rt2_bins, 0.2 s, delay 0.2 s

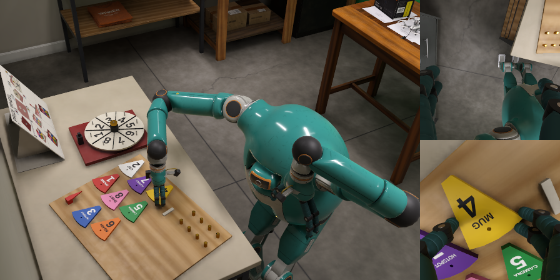R 409 -280 25, 2 0 -100, 48 88 2, 77, tips 0 -51 145, 12 45 146, -12 41 146. L 329 291 411, 0 0 -100, 0 -100 0, 126, tips 0 75 145, 12 -74 147, -12 -74 147. Base. Camera 1051 797 1426, -48 -58 -67, -79 62 3

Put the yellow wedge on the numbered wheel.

0 126 125 148 129 127 124 136 128 127 128 128 129 128 128 128 128 128 128 128 128 128 128 0 128 128 128 128 128 128 128 128 128 128 128 128
